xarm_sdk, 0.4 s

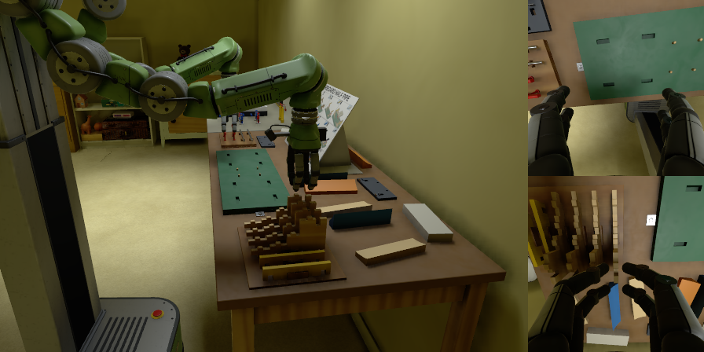R 630 -149 907, 0 0 -100, -15 99 0, 17, tips 18 -17 147, 18 17 147, -18 17 147, -18 -17 147. L 422 360 927, 0 0 -100, 1 -100 0, 126, tips 18 74 147, 18 -74 147, -18 -74 147, -18 74 147. Base. Camera 523 -980 1259, 2 93 -37, 100 -2 0
right.set_servo_cartesian([629.6, -149.4, 907.4, -180.0, 0.1, -171.4])
right.set_gripper_position(118)
right.move_thumb(18.4, -16.8, 146.8)
right.move_index(18.4, 16.7, 146.5)
right.move_middle(-18.4, 16.8, 146.5)
right.move_ring(-18.4, -16.9, 146.8)
left.set_servo_cartesian([422.1, 359.6, 927.0, 180.0, 0.2, 0.8])
left.set_gripper_position(850)
left.move_thumb(18.4, 74.0, 146.6)
left.move_index(18.4, -74.1, 146.5)
left.move_middle(-18.4, -74.1, 146.5)
left.move_ring(-18.4, 74.1, 146.5)
base.move(0.0, 0.0, 0.0)

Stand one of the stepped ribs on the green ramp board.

right.set_servo_cartesian([630.3, -149.4, 877.2, -179.9, 0.0, -171.3])
right.move_thumb(18.4, -16.9, 146.8)
right.move_index(18.4, 17.5, 146.7)
right.move_middle(-18.4, 16.6, 146.7)
right.move_ring(-18.4, -17.4, 146.7)
left.set_servo_cartesian([422.1, 359.4, 927.0, 180.0, 0.3, 0.8])
